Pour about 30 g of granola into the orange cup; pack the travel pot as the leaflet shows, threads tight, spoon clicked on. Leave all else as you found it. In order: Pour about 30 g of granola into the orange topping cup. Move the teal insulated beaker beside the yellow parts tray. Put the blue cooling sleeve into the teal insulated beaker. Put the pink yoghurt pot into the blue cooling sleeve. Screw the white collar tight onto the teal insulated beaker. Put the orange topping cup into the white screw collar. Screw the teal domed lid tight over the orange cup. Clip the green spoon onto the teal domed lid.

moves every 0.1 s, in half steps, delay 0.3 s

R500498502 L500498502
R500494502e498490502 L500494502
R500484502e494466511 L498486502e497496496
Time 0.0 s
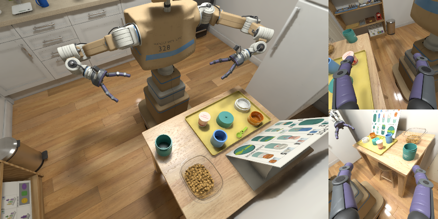C555 R449639386590538477467523409126t500426646i500574647e378635454 L580649427412541475477511597126t500575646i500426647e639623501

R501474504e490446516 L499474504e495488495
R501464504e492434515 L501464504e493476493
R499452504e492426515 L500452502e493464493
R498446502e492426511 L500448502e495462493
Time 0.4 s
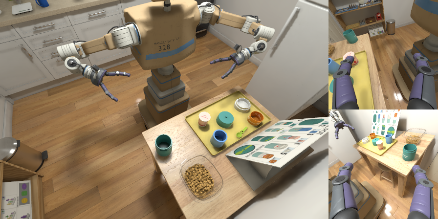C555 R449637386590538477467523409126t500426646i500574647e377631455 L579647427412541475477511597126t500575646i500426647e639623501

R500448502e494444503 L500448502e495464493
R500454502e496448503 L500454502e495462495
R500458502e496450503 L498458502e495462497
R500456502e498456500 L499458504e495462497
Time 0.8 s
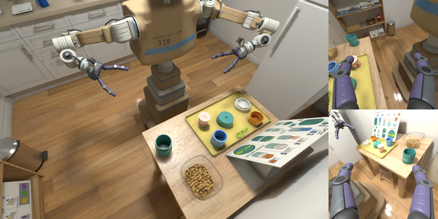C555 R449627386590538477467523409126t500426646i500574647e375616458 L580637427412541475477511597126t500575646i500426647e638616500

R500452502e501470492 L500452502e495460495
R500450502e501470492 L500450502e497458494
R500452502e499460496 L500452502e497458496
R501454504e498454500 L500454502e497458496
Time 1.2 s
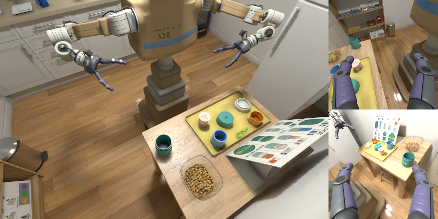C555 R449618386590538477467523409126t500426646i500574647e375606458 L580628427412541475477511597126t500575646i500426647e637608499

R501454504e498448502 L501456504e497460496
R501454504e498450500 L501454504e497458496
R500454502e500458498 L500454502e497458496
R500452502e499462494 L498452502e497458494
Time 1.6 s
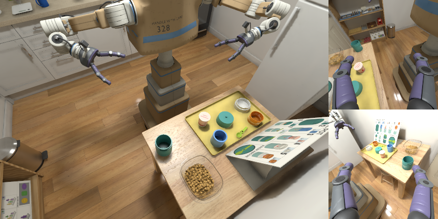C555 R449608386590538477467523409126t500426646i500574647e375598457 L580618426412541475477511597126t500575646i500426647e636599498

R500452502e498454498 L498454502e495460495
R500456502e498450502 L501458504e495462495
R501460504e498452500 L501460504e495462497
R501468504e500462500 L500470502e495468497
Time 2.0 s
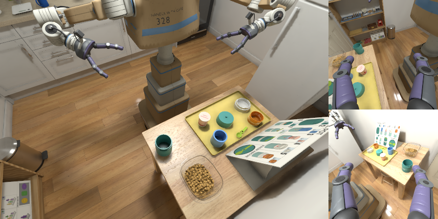C555 R449598386590538477467523409126t500426646i500574647e374588457 L580608427412541475477511597126t500575646i500426647e636590498

R500478502e500476500 L500480502e495480495
Le497496496
hold
hold
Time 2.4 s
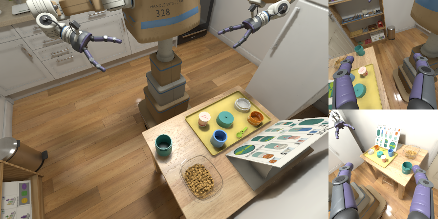C555 R449591386590538477467523408126t500426646i500574647e374578458 L580601426412541475477511597126t500575646i500426647e635582497

hold
hold
R508496476480496517500t500508500i500492500 L488520478485492494500t500492500i500509500
R522496446463492534500t500512500i500488500 L478546449470484488500t500488500i500512500
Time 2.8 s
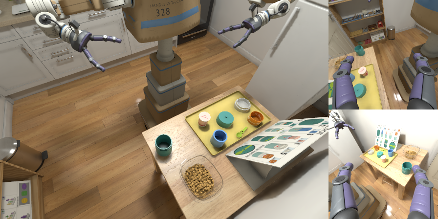C555 R449591386590538477467523409126t500426646i500574647e374577458 L580601426412541475477511597126t500575646i500426647e635582497

R540498431455488539500t500511500i500489500 L480552434466478489500t500489500i500511500
R554498429453484538500t500507502i500488503 L486544433468474489500t500491500i500511500e486548516
R569498435452482532500t500499500i500498500 L490538437470470490500t500493500i500511500
R579498445455482523500t500499499i500500499 L498530446472468492500i500511500
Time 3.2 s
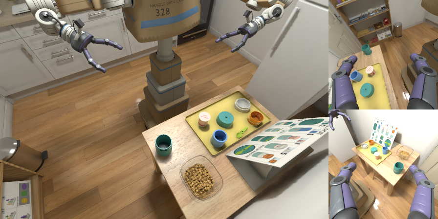C555 R452591378584547473469502405113t500435646i500564647e373573451 L577607419416541464472525593113t500565646i500436647e633587498

R588500456458482515500t500500498 L507524452477464493500t500495500i500511500
R592502464463482510500t500507501i500490501 L514520457481462495500t500494500i500511500
R593504473466484503500t500523502i500467500 L523518464483460497500t500493500i500511500
R596506481469486499500t500499500i500502500 L530516471488460498500t500492500i500510500
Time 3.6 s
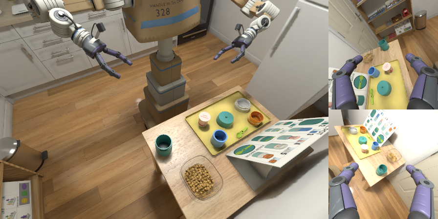C555 R467592364577554468486465407106t500437646i500560647e376566430 L575615405429537439456545578093t500557646i500448647e630597501

R599508489471488494500t500494498 L537518478492458499500t500492500i500505500
R600508493472492492500t500487498i500520498 L542520485494456501500t500492500i500504500
R599510497477498485500 L548524495498456500500t500492500
R597514497481502481500e553508437 L553526504500458502500t500501500i500507499
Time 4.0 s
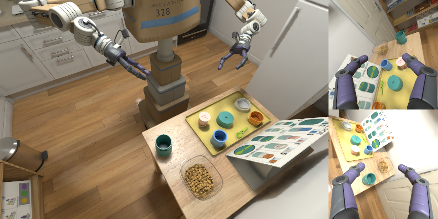C555 R487594358580548465497444417082t500447648i500546649e383563415 L581620396450531419438553559072t500549646i500460647e626606506

R588522494484514478500 L557530513504458501500t500488498i500523495
R575530490492526475500 L558534521507456503500t500495499i500506499
R547550487503536479500 L559538531511456504500t500497500i500494501
R511562482512542484500 L559542541513458504500
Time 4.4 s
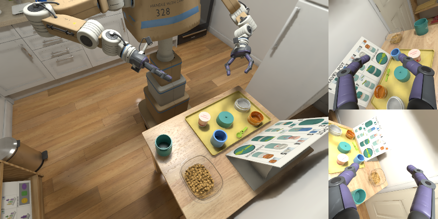C555 R509596355585534459492432427106t500438646i500561647e394564401 L592625395476530408423552537061t500542646i500464646e622613513

R481572485519544491500 L556544550515458506500e487512534
R464580489522542497500 L555546556517458507500
R455584495525538502500 L552550563519460507500
R449582500525536504500 L545550566519464507500
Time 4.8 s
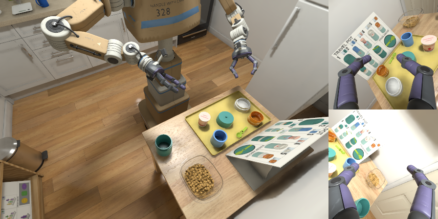C555 R516608351575526439465438430106t500438646i500561647e406572392 L606635402504538408414548516057t500538646i500464647e618617521

R448578506523532507500 L539548571520466509500
R447578512524528508500e504512501 L536546573520468509500
R446576520526526508500e504506499 L530546576522468509500
R445574525526526510500 L525546581522470511500
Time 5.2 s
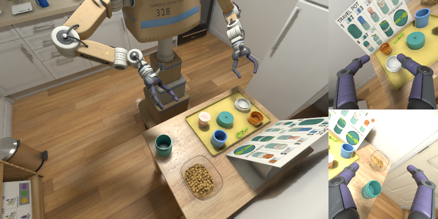C555 R506626350556539427446450432106t500438646i500561647e410581392 L617646415525551418409541497059t500538646i500462647e616618529

R444572531526524510500 L519546584522470513500
R445570535526520510500 L513544585522472513500e492496528
R444572543526520510500 L509542586524474512500
R446566545526518510500e491528518 L504536580522476511500
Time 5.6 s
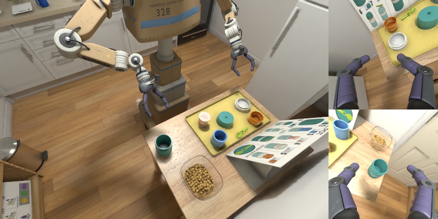C555 R494643353539556427437459434106t500438646i500561647e410583392 L623656432537565434408535483059t500538646i500462647e614618537

R456556543524514508500e481556537 L502524554513484508500
R461544536519512507500e476574556
R464540532515510508500e480580566 L499500504502498500500
R471528523511508506500e488560552
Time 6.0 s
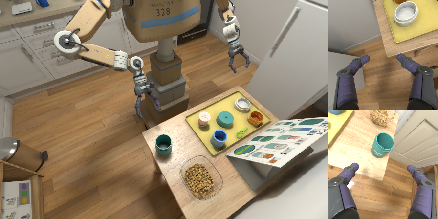C555 R484656360527569433431465436106t500438646i500561647e407586395 L625664448541576450409531473059t500538646i500462647e610619544

R485512510
hold
hold
hold
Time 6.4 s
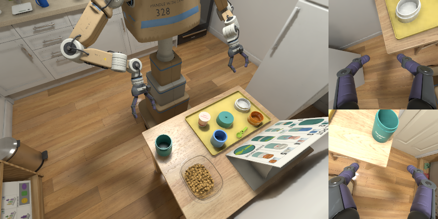C555 R476665367519578440428470438106t500438646i500561647e403601407 L625665450542578453409531471059t500538646i500462647e608620545

hold
hold
R499494504 L498496502
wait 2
L498498502
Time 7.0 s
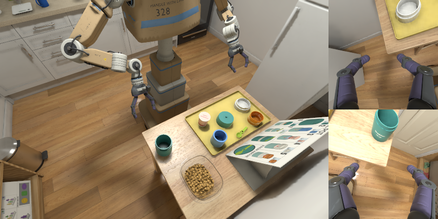C555 R476666367518578440428469438106t500438646i500561647e403601407 L625665450542578453409531471059t500538646i500462647e608620544

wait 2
Le468520501
Le442534503
Le438534502
Le443528497
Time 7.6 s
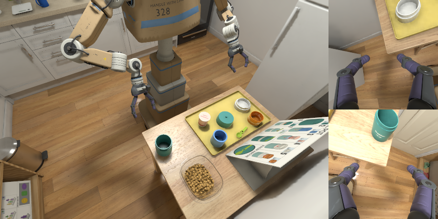C555 R476665368518578440428469438106t500438646i500561647e403601407 L625665450542578453409531471059t500538646i500462647e608620544

Le444526492
Le448520490
Re503506506
L503496504
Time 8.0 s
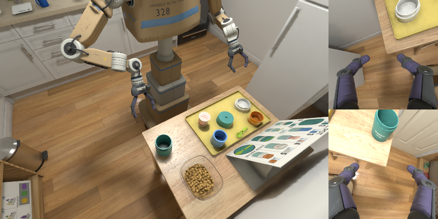C555 R476665368518578440428469438106t500438646i500561647e403601407 L625666450541578453409530471059t500538646i500462647e594628545

hold
hold
hold
hold
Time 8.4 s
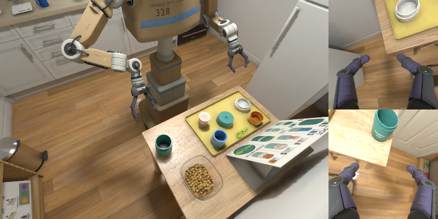C555 R476665367518578440428470438106t500438646i500561647e403602408 L625665450541578453409530471059t500538646i500462647e586631543

R500498502e501520522
R502498502e499544545 Le491504495
Re501554559
Re504554564
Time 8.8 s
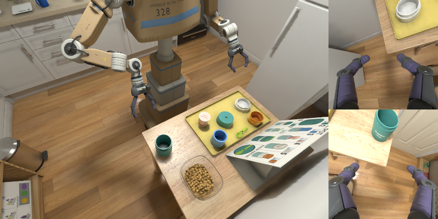C555 R476665367518578440428469438106t500438646i500561647e403602408 L625665450542578453409531471059t500538646i500462647e587630544

Re510552567
Re516548566
Re523546567
R500492500e526542565
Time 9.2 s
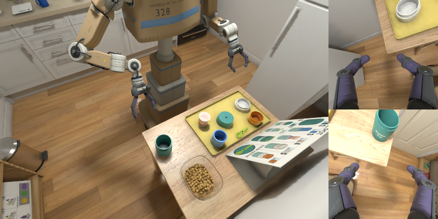C555 R476666368519578441428470438106t500438646i500561647e403612420 L625665451542578453409531471059t500538646i500462647e586631543

Re530536560
Re533532554
R498494500e536528551
Re540524546
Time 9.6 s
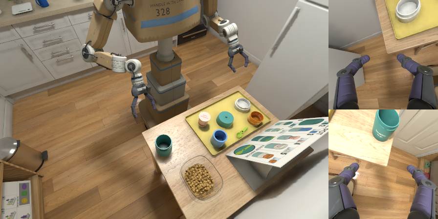C555 R476666368518579441428470438106t500438646i500561647e408623435 L625665451542578453409531471059t500538646i500462647e586631543

Re540518536
hold
hold
hold
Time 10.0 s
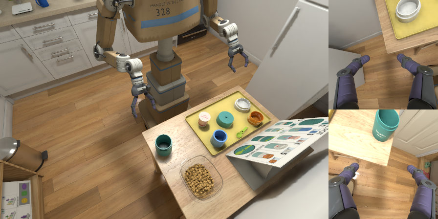C555 R477666368519578441428470438106t500438646i500561647e417630448 L625665451542578453409531471059t500538646i500462647e586631543

hold
hold
B499497497
B497489487
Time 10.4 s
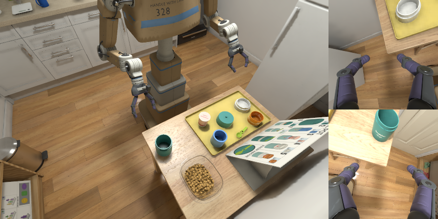C555 R476665368518578440428470438106t500438646i500561647e419631451 L625665451542578453409531471059t500538646i500462647e586631543

B494477474
B490465461
B487457451
B485452444
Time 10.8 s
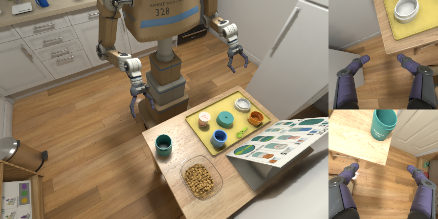C555 R473665368517578440427469439106t500438646i500561647e416631451 L623666448540578453409530472059t500538646i500462647e585631541

B485452444
B486454447
B489461455
B492470466
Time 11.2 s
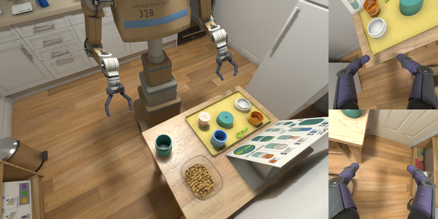C555 R438665370509578438419470450106t500438646i500561647e394631461 L597665429534578447406531485059t500538646i500462647e574631527

B495483481
B501492490
B511489484
B522480469
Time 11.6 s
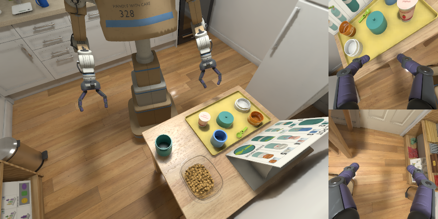C555 R407665376501578438413470460106t500438646i500561647e374631472 L573665414527578444405531497059t500538646i500462647e560631513

B531471454
B537465445
B540461441
B539462443
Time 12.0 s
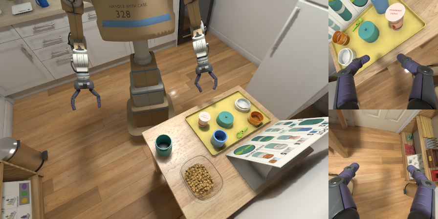C555 R394664376496578437411469467106t500438646i500561647e368631472 L563665403523578441405530503059t500538646i500462647e556631502

B535467449
B525476462
B515486478
hold
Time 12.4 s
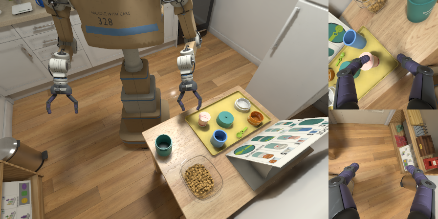C555 R362665369486578439407469482106t500438646i500561647e354631470 L533665367513578439407531520059t500538646i500462647e545631468

hold
hold
hold
hold
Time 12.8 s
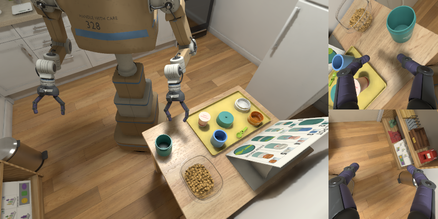C555 R348665369482578440405470489106t500438646i500561647e347631470 L518665355509578438409531526059t500538646i500462647e538631454

hold
hold
L507496479496470515500t500495500i500505500
L513494455492442530500
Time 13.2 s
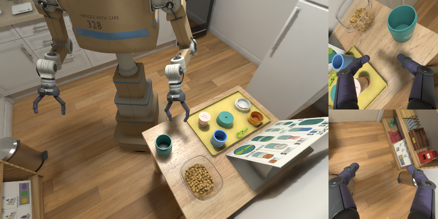C555 R349665369482578440405469489106t500438646i500561647e348631470 L519665355508578438409531526059t500538646i500462647e538631454

L518494447489430534500t500495500i500505500
R500498500 L516494447485428535500t500492498i500513497
L518494449483430533500t500499500i500502500
L518494447481430533500
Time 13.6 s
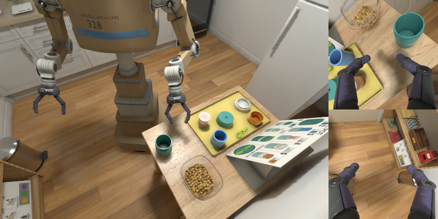C555 R349665369482578440405469489106t500438646i500561647e348631470 L520665350513578438402521506053t500535646i500465647e541630446

L518494447479430534500e477492427
L518496449479432532500t500501500e466494436
L518498449475434532500e449500445
L516500449472434531500e436504451
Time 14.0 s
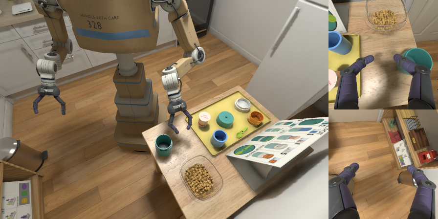C555 R349665369482578440405469489106t500438646i500561647e348631470 L524664338526575439412493454044t500532646i500471646e542627428

L519504451470434531500e427504459
L519508455470440529500e428502467
L512508474480462517500
L503502495493486505500
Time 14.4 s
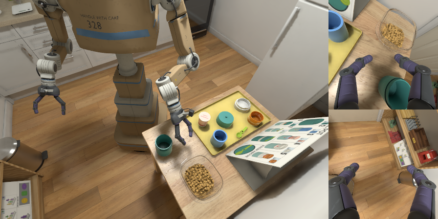C555 R349665369482578440405469489106t500438646i500561647e348631470 L529665327538572442449464422047t500533646i500469647e532627416

hold
hold
hold
hold
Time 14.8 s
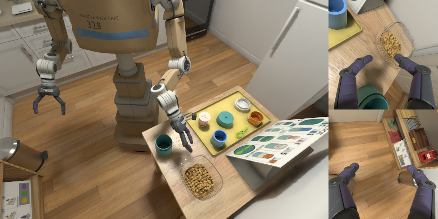C555 R349665369482578440405469489106t500438646i500561647e348631470 L532666320545570444480447418047t500533646i500469647e522627412

L500498500
L500496498
L500496500
hold
hold
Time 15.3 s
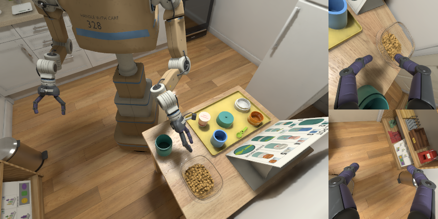C555 R349665369482578440405469489106t500438646i500561647e348631470 L531666320545570444479447418047t500533646i500469647e522627411

hold
L513512494500502500500
L524530486498504500500e480512515
L528538484498504500500e472512514
L526536486e472506504
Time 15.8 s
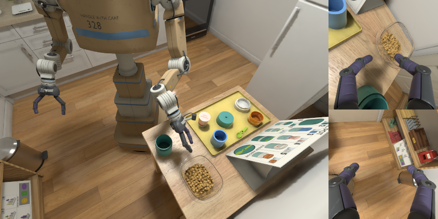C555 R349665369482578440405469489106t500438646i500561647e348631470 L531666320545569444479447418047t500533646i500469647e522627411

L524534484500502500500e475500496
L522534484t500494500i500505500e476496490
L520532485t500490500e479492485
L518528487t500495500i500505500e481490483
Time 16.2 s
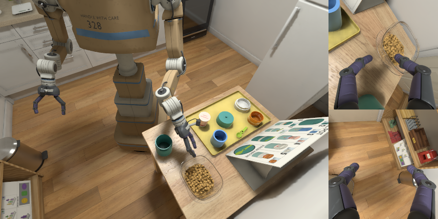C555 R349665369482578440405469489106t500438646i500561647e348632470 L537673316544569443478447418047t500533646i500469647e518629413

L516524487t500495500i500505500e487490482
L515520490t500499500i500502500e493488481
L513518492t500490497i500514496e495488481
L511516492t500499500i500503500e495486481
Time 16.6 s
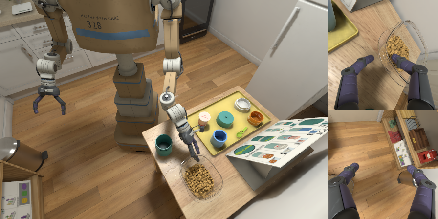C555 R349665369482578440405469489106t500438646i500561647e348631470 L541681312544569443477447418035t500525646i500473647e513627410

L507510495t500491497i500515495e498492486
Lt500503502i500496502e499496494
Lt500503501
Lt500499502i500500503
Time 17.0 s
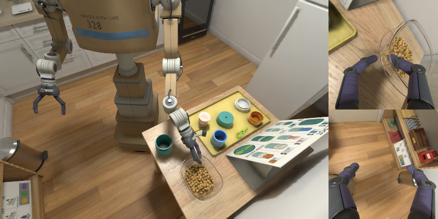C555 R349665369482578440405469489106t500438646i500561647e348631470 L544686310544569443477447418021t500519644i500482645e512625406

Li500503501
L500498502i500505500
Lt500495500i500506500
Lt500495500i500506500
